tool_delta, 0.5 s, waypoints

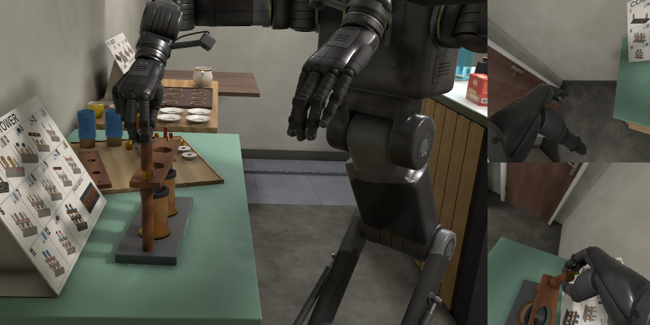R -169 272 954, 0 100 0, -26 0 -96, 12, tips 14 33 123, 25 61 125, 5 58 124, -10 41 57, -21 40 52. L 120 184 753, 0 100 0, 69 0 72, 96, tips 15 12 123, 21 -106 124, 4 -106 125, -13 -107 122, -28 -104 102. Base. Camera 528, 1 31 95, 100 -4 0

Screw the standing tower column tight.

R501501500501500608488t505520493i497489496m501493497r499501498l500501499 L500500499500500500500 B500500500
